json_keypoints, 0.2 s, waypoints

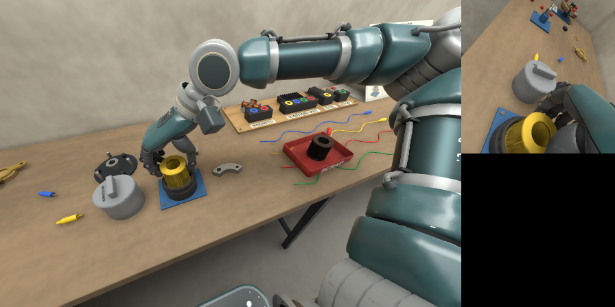R 384 8 79, 0 1 -100, 17 99 1, 53, tips 15 13 124, 21 81 126, 4 80 126, -12 74 122, -28 76 109. Base. Head -20 45. Camera 129 -31 351, 66 -24 -71, -34 -94 0
{"arm": {"points": [383.9, 7.6, 199.1, 378.1, -27.4, 78.9, 390.1, 44.2, 79.4], "thumb": [15.0, 13.4, 124.5], "index": [21.3, 81.4, 125.5], "middle": [3.8, 80.5, 125.5], "ring": [-12.5, 74.0, 121.5], "little": [-27.5, 76.0, 109.4]}, "base": [0.0, 0.0, 0.000], "head": [-0.350, 0.784]}

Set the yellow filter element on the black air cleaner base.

{"arm": {"points": [383.9, 6.7, 201.9, 377.8, -29.8, 81.6, 390.4, 45.0, 82.2], "thumb": [15.0, 11.5, 124.5], "index": [21.3, 83.3, 125.5], "middle": [3.8, 82.4, 125.6], "ring": [-12.5, 77.0, 121.5], "little": [-27.5, 79.0, 109.4]}}
